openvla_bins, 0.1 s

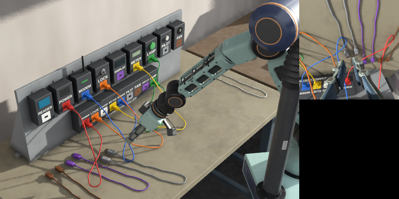R -61 130 1675, -51 53 68, -43 53 -73, 21. Base. Camera 1209, 0 -81 -58

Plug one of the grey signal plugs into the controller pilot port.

119 134 136 128 127 128 13 128 128 128
